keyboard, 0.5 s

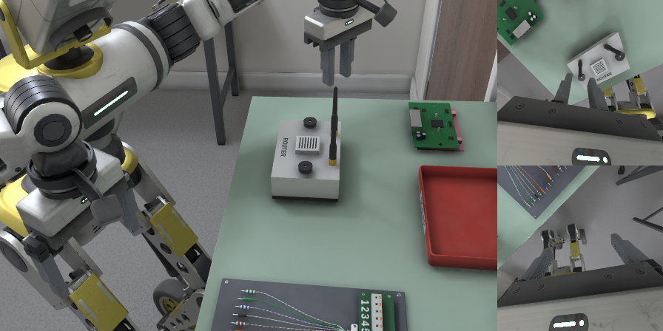R -223 512 440, 0 100 0, -56 0 -83, 110. L 117 530 838, 0 100 0, -80 0 -60, 30. Base. Camera 725, -5 66 75, 100 7 0

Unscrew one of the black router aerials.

L> a1 f76 q1
